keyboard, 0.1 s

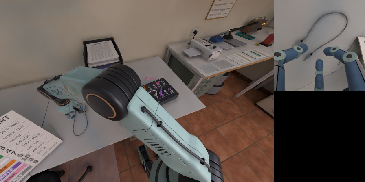R -400 545 249, -19 98 2, -78 -14 -61, 34, tips 0 -37 147, 17 9 147, -17 10 147. Base. Camera 1394, 0 79 62, 100 0 0

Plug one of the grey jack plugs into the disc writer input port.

> a4 f8 w23 i3 e6 l1 x7 thumb 0 4 0
